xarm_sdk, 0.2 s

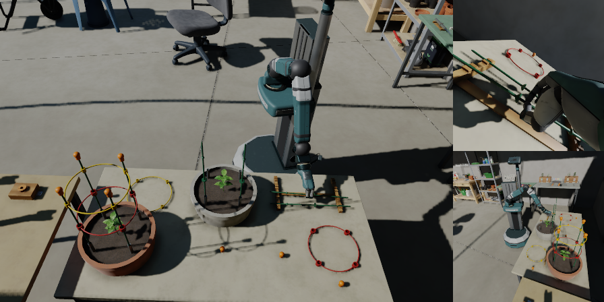R 72 657 665, -12 19 -97, 22 96 16, 0, tips 18 37 106, 19 53 108, 7 44 70. Base. Camera 664 1487 1911, -15 -69 -71, -98 20 2
arm.set_servo_cartesian([71.7, 656.6, 664.7, 170.9, -9.1, 168.4])
arm.set_gripper_position(0)
arm.move_thumb(17.6, 37.3, 105.7)
arm.move_index(19.0, 52.6, 108.1)
arm.move_middle(6.6, 43.9, 69.6)
base.move(0.0, 0.0, 0.0)

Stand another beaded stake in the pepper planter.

arm.set_servo_cartesian([71.7, 656.9, 692.7, 170.9, -9.1, 168.4])
arm.move_thumb(18.0, 41.9, 103.6)
arm.move_index(19.9, 47.8, 105.0)
arm.move_middle(6.6, 43.9, 66.6)
